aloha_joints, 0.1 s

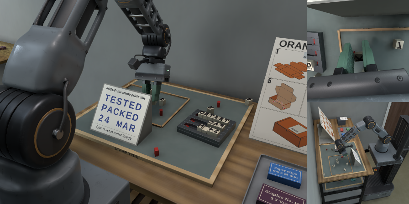R joints -7 40 91 -5 72 1, 491 38 86, -38 -13 -91, -16 98 -7, 19. Torso joints 513. Base. Camera -141 -353 469, 75 45 -47, 52 -86 0
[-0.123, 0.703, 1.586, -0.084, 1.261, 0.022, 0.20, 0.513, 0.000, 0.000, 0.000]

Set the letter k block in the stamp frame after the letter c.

[-0.021, 0.654, 1.649, -0.002, 1.153, 0.198, 0.14, 0.513, 0.000, 0.000, 0.000]
